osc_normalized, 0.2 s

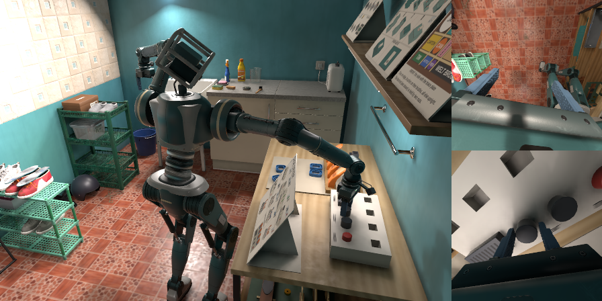R 89 -735 86, 0 1 -100, -98 19 0, 49. L 314 474 412, 0 0 -100, 0 -100 0, 110. Base. Camera -1070 -838 870, 79 45 -43, 49 -87 -3

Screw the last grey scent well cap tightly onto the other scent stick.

[0.000, 0.001, 0.000, -0.013, -0.005, 0.652, 0.11, 0.000, 0.000, 0.000, 0.000, 0.000, 0.000, -1.00, 0.000, 0.000, 0.000]
